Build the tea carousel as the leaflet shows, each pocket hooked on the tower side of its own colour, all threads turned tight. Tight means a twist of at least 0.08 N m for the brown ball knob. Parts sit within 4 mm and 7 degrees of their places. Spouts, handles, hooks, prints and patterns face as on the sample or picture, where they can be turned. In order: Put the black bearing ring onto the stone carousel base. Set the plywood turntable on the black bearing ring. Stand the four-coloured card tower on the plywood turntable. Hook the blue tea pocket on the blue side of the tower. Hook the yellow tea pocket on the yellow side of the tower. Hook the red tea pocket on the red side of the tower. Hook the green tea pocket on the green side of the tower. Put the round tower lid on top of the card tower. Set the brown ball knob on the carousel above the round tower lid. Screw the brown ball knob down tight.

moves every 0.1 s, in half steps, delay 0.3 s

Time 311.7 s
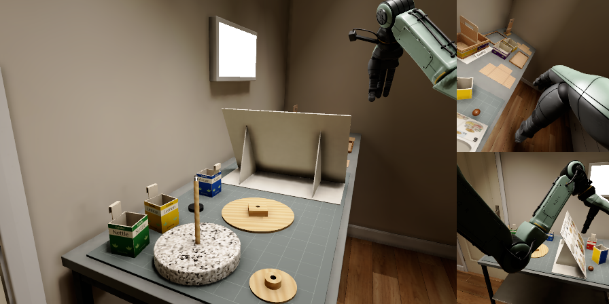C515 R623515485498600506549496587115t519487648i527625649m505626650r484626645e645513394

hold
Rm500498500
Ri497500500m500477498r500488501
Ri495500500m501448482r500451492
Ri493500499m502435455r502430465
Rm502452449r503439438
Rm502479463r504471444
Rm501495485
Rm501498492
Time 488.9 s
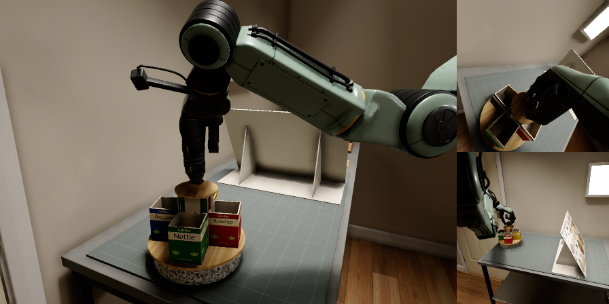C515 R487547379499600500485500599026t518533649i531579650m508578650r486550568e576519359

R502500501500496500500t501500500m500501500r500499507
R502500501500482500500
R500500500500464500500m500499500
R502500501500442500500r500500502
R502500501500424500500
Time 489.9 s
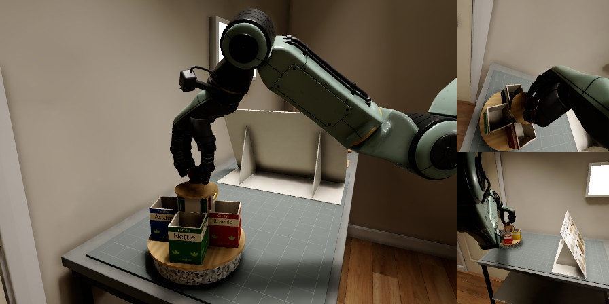C515 R487547379500600500432500573037t520528649i531584650m508585650r486548580e586531365

R501500503497420501500
R499498502497420501500
R499500502498420499500
R501500503498420499500
R501500503497420501500t500501500i500499500m500499500
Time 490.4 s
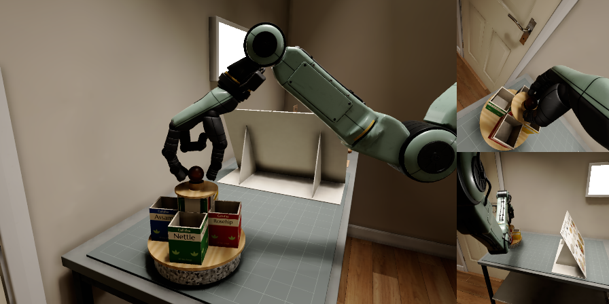C515 R487547380500600501400500503037t520528649i531584650m508585650r486548580e591535376

R499500502498420499500t500505500i500496500m500496500
R499498502498420499500m500496500
R499498502498432499500t500504500i500496500m500496500
R500498500498450499500t500504500i500496500m500496500
R502498501498472499500t500504500i500496500m500496500
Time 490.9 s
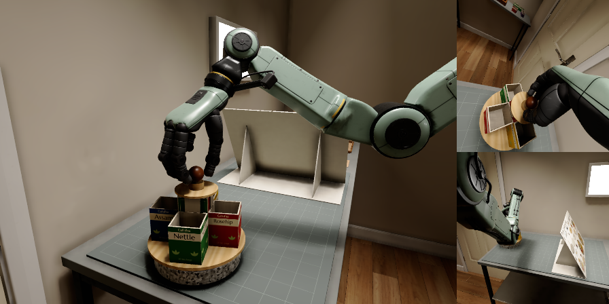C515 R487547380499600501426500432035t520529649i531583650m508583650r486548580e582525386

Rt500499500i500496500m500496500
R500500500500512500500i500501500m500496500
R500500500500532500500t500503500i499499500m500499500
R503500499500554500500t500508498i499497499m500499499r500500498
R503500499500572500500t500511498i499495499m500497499r500500496
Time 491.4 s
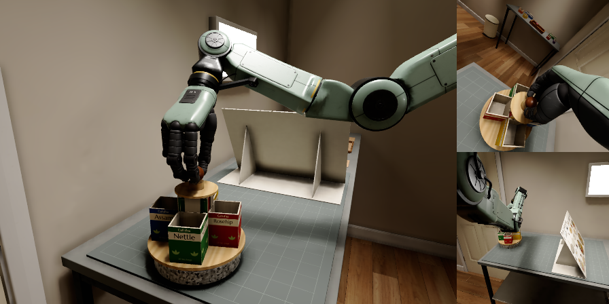C515 R487547380500600500459500409025t520534649i531578650m508577650r486548580e575515390

R501500498500580500500t501511497m500496498
R502500497500580500500i499494499m500495498r500500496
R502500497500580500500t502510498r500500497
R499500497500580500500r500500497
R499500497502580501500r500501497
